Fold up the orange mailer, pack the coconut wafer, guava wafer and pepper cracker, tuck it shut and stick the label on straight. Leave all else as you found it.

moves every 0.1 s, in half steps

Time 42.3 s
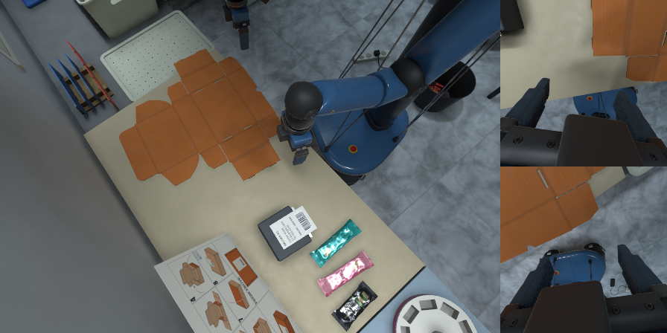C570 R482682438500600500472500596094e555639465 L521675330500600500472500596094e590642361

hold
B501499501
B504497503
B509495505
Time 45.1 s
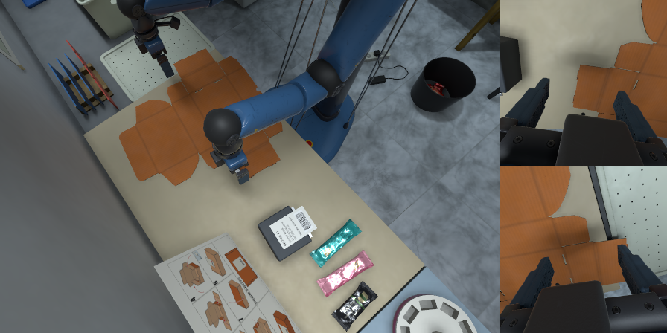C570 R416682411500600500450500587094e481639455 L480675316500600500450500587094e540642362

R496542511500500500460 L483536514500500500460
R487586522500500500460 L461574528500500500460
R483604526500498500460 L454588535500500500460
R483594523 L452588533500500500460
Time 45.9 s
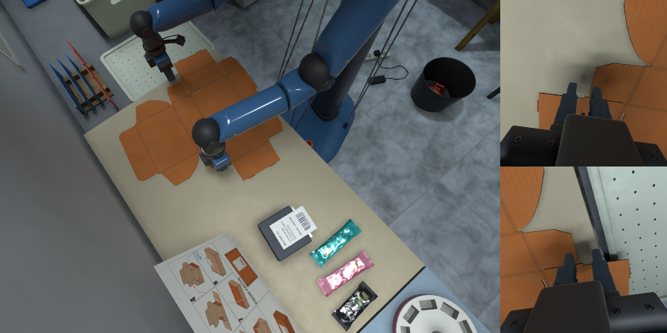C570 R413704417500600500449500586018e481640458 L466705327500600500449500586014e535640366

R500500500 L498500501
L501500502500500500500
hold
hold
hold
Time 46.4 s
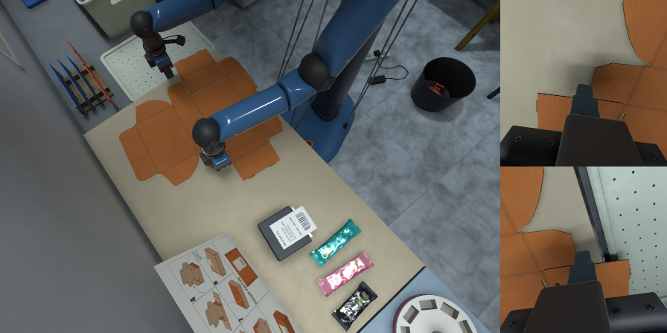C570 R413705417500600500449500586000e481640458 L466705327500600500449500586000e535640366

L502498499
R500502500 L502502499
R500524500 L500526500
R500546497 L497546500
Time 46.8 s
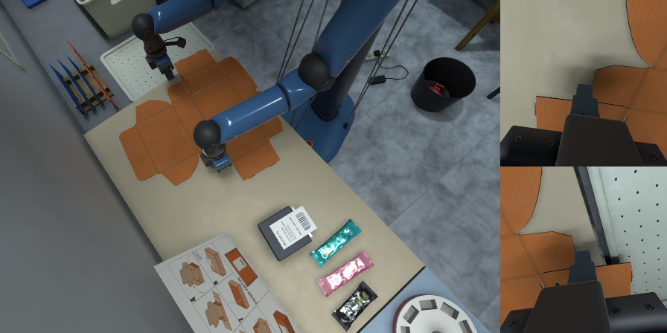C570 R413708417500600500449500586000e481640458 L466708327500600500449500586000e535640366

R502542499 L499540498
R502524499 L498524501
R505510493 L497510508
R508502488 L493500514
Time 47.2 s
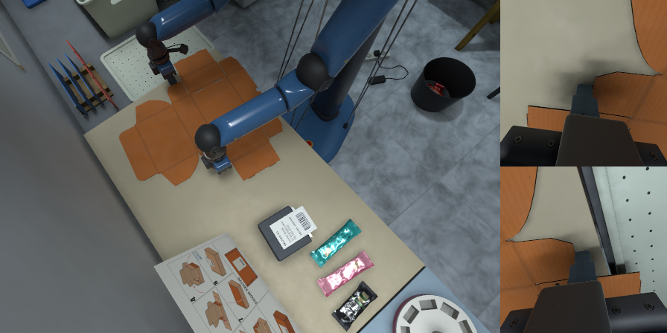C570 R413713416500600500449500586000e480639457 L465713328500600500449500586000e534640366

R506498489 L492498509
R502496490 L491496505
R498490489 L489490502
R498484489 L487484503
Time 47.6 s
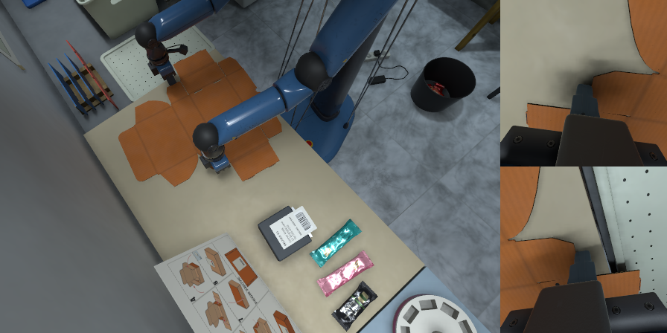C570 R413712415499600501449498586000e480639456 L464712327501600499449501586000e533639366

R497476487 L485474505
R498468483 L484468509
R502458477 L479460513
R505454469 L475454519
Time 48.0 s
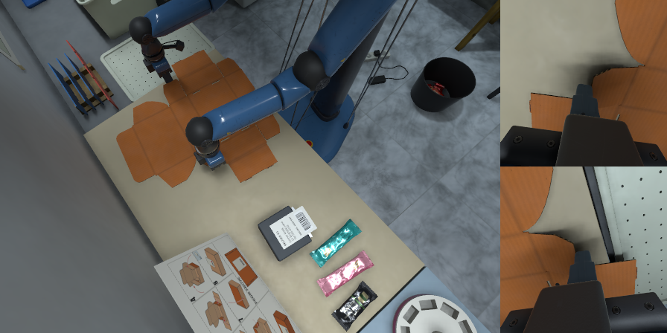C570 R412704412499600501449498586000e479638455 L461704328500600499449501586000e532638366

R514456458 L472454532
R523460451 L469458543
R531470444 L465470554
R536486437 L460486561
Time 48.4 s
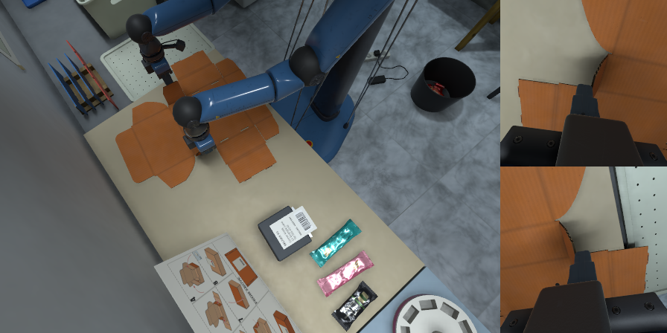C570 R417695402499600501450499586000e480637451 L455695338500600499449501586000e529638368

R537504433 L459504565
R537524436 L460522564
R532546443 L465546554
R525554449 L468554546
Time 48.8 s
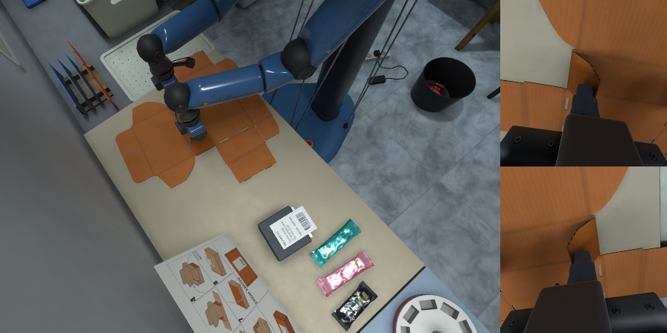C570 R425701388500600501449499586000e482635445 L447701351500600500449500586000e524636373

R520558465 L479558534
R516558481 L488558523
R509536492 L496536511
L498512504
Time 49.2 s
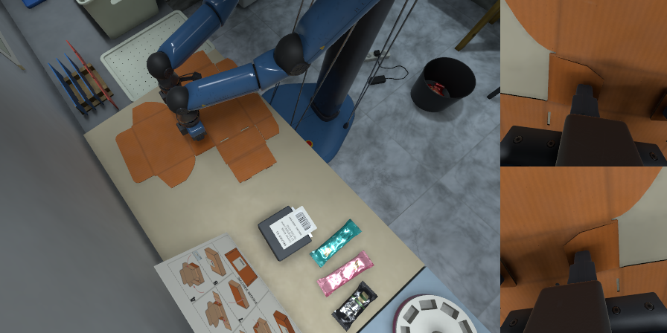C570 R427710385499600500449499586000e481633441 L445710355500600500449500586000e520633374

hold
hold
hold
R500496500 L500496500
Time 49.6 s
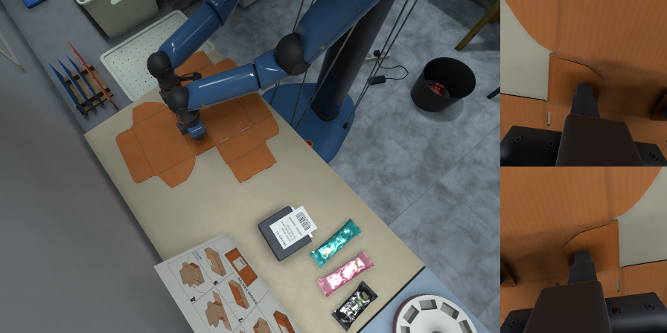C570 R427710384499600500449499586000e481633441 L445710355500600500449500586000e520633374

R495464507 L505464493
R489426518 L511426482
R484408530 L519408470
R482412537500506500540 L529414469500496500500
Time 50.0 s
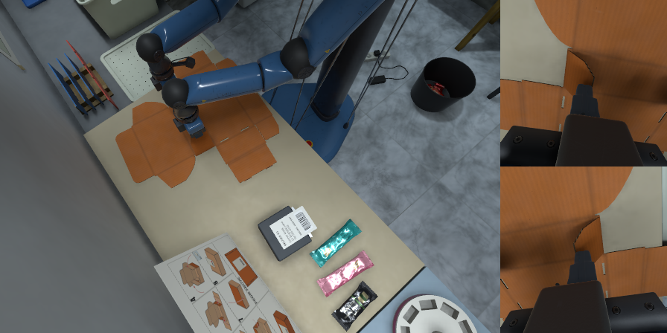C570 R424695389499600500450500586000e482635444 L447695350499600500449500586000e524636373

R493448525500534500540 L552454505500472500500
R507484508500564500540 L575498546502444499500
R514498501502576499540 L585518567502432499500
R516498500502578499540 L586518571500432497500
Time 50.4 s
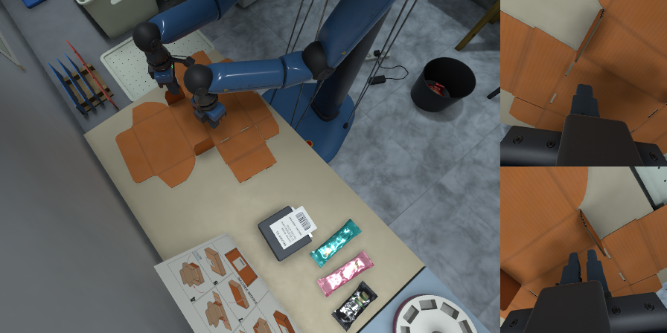C570 R426691391500600500494500600021e483637446 L463694360499600500419499559000e538644378

R517500501500580500540 L586518571500432497500
R516500500498580501540 L586518571500432500500
R513502499500578500538 L586518571500432500500
R513504499499578498500 L584518570502432499500
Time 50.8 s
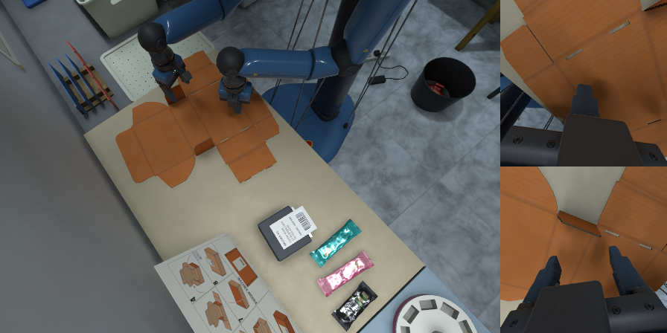C570 R429691391500600500552500585078e485638447 L482698376500600500401500511000e558650385

R513506499500578500500 L583518568502430499500
R513514499500572500500 L583518568502430499500
R510548499500552500500 L584518570500432500500
R506576500500528500500 L579518564500438500500
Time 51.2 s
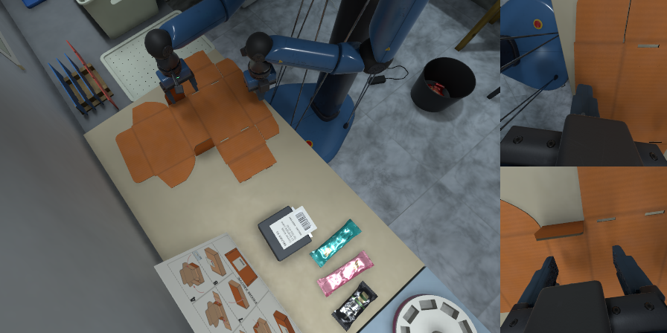C570 R431699391500600501585500553080e487639448 L501702391500600499408499460000e578651387

R503556500 L548512537503460500500
R502518499498502501500 L516504512
hold
hold
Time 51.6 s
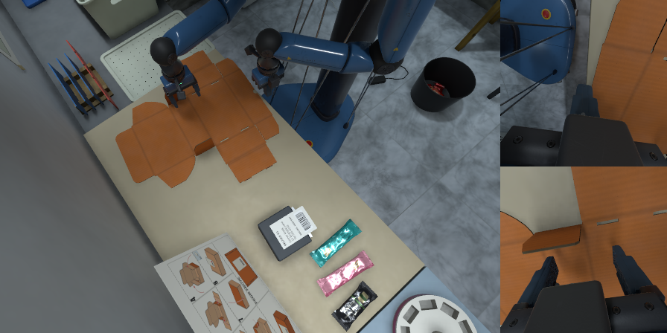C570 R432704390500600500586500551080e487639448 L505703394500600500414500449000e584650386

hold
hold
R501532504 L500528500
R502560506502502499500 L499556498497500500500
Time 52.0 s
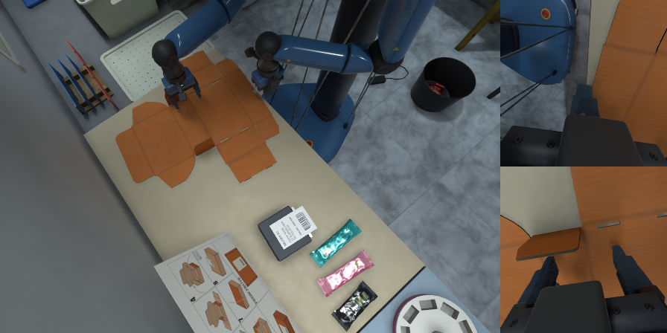C570 R432709391500600500586500551080e487639448 L505707394500600500414500450000e584650386

R504556505 L499552498
R501536502 L496532498
R503522503 L489514494
R503524503 L482506489
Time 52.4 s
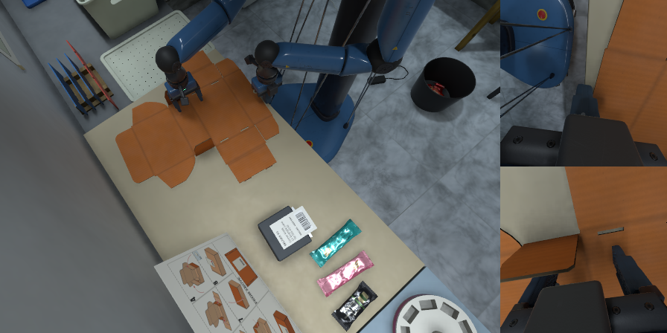C570 R432712391500600500587500550079e486638447 L503713393500600499414499450000e583650386

L484500490
L489496494
L490490495
L489484496
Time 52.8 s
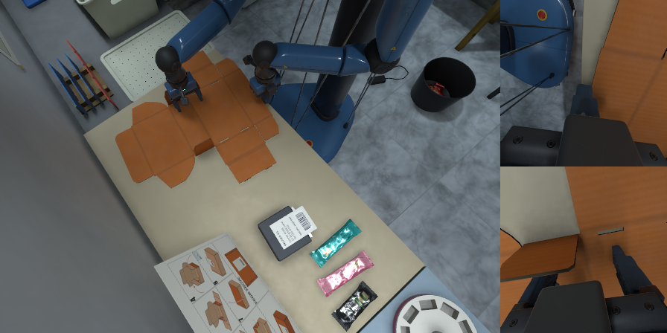C570 R432712391500600500587500549079e486638447 L503712393501600499414500450000e582650386

L488476495
L483468493
L478458490
L470452487
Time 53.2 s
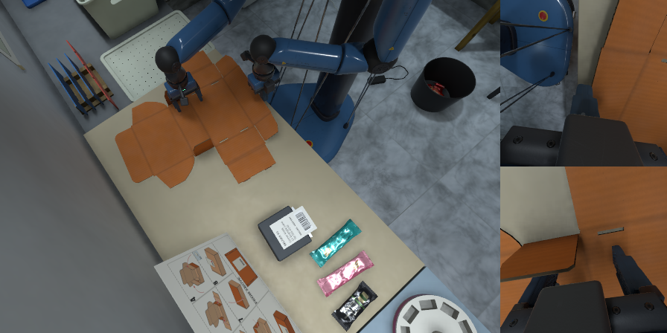C570 R432712391500600500587500549079e486638447 L501705391501600499414501450000e580650387

L456450480
L445454473
L434466467
L429480464
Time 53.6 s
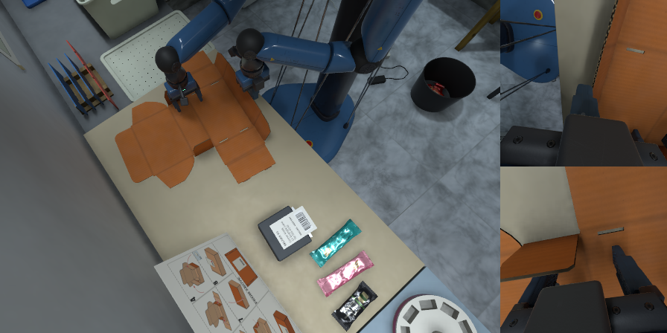C570 R432712391500600500587500549079e485638447 L491695386501600499414500450000e570651387

L428500462
L432514461
L440526465
L451532471500500500500
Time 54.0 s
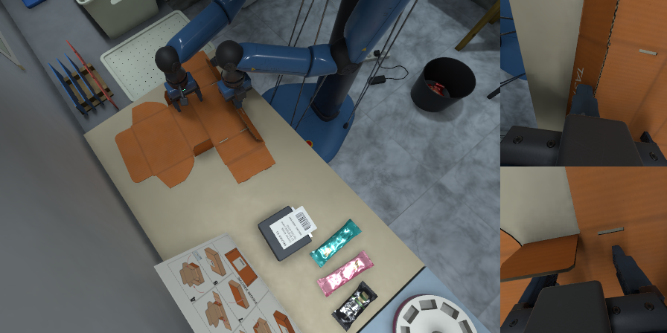C570 R432712391500600500587500549079e486638447 L478698379500600500414500450000e557650386

L471526482
L492506494
L508460501
R507516505500498500500 L517424501498500501530
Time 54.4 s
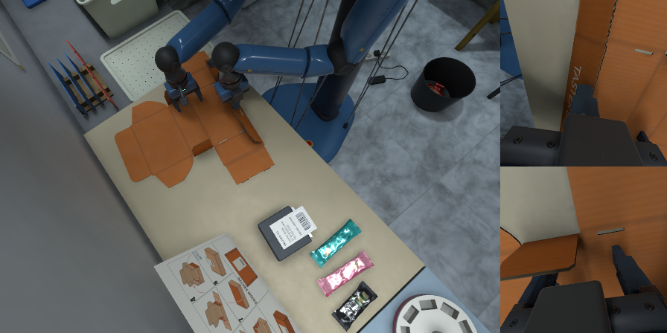C570 R432712391500600500587500549080e486638447 L477694378500600500413500450000e555649385

R497502497500500500500 L496506498500500500500
hold
hold
L500496500
